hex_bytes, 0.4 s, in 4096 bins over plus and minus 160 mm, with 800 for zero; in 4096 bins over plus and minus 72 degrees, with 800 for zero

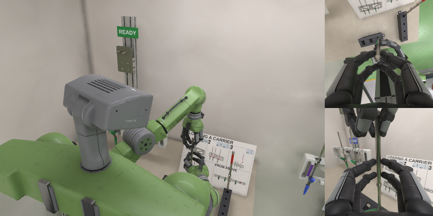R 162 733 893, -15 -1 99, 99 -1 15, 9, tips 18 -13 147, 18 12 147, -18 12 147, -18 -13 147. L 150 647 884, 0 100 0, 78 0 -63, 7, tips 19 10 147, 18 -14 147, -18 -6 147, -18 7 147. Base. Camera 1056, 1 46 89, 100 -2 0

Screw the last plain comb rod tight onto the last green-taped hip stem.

800800800800800800CCC80078180680088580680087C805800782806800800800800800800FFF8007A77CF8008937B18008867B38007827C1800800800
